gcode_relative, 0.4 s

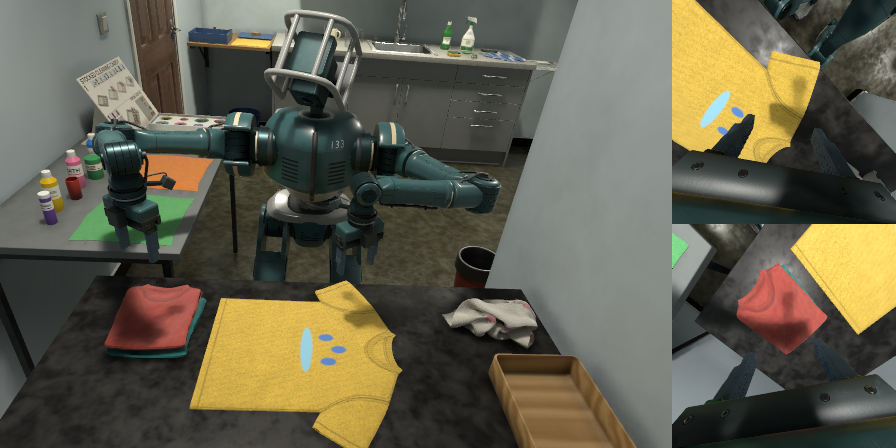R 471 -362 972, 1 0 -100, 51 86 1, 79. L 377 117 892, 0 0 -100, -52 86 0, 79. Base. Camera 1253 -2 1540, -85 6 -52, 2 100 8

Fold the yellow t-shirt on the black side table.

T1 G91 G1 X-12.4 Y43.0 Z-38.3 A-0.2 B0.3 C-14.1 S67.1
T2 G91 G1 X15.2 Y19.6 Z-15.9 A-0.1 B0.3 C15.0 S67.1
